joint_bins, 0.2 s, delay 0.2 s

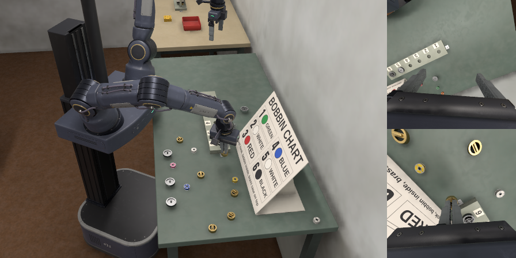R joints -2 65 24 76 -44 52 -47, 549 -8 84, 0 14 -99, -100 -1 -1, 3. L joints 10 -1 -25 95 -17 75 -33, 309 479 344, 0 0 -100, 0 100 0, 110. Torso joints 581. Base. Camera 889 -1094 1155, -31 70 -65, 91 41 0

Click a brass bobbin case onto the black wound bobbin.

118 125 123 144 128 102 165 1 128 128 128 128 128 129 128 255 127 128 128 128
